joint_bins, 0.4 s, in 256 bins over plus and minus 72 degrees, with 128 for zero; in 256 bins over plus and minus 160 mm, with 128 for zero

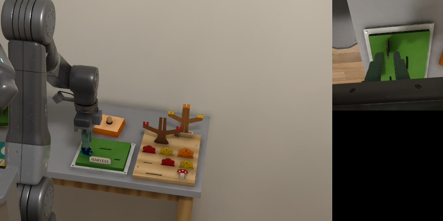R joints 0 25 108 0 47 -89, 429 -63 63, 0 0 -100, 100 -1 0, 20. Torso joints 394. Base. Camera -857 -395 1102, 82 6 -57, 12 -99 6

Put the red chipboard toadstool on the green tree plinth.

149 124 122 128 139 107 46 128 128 128 128
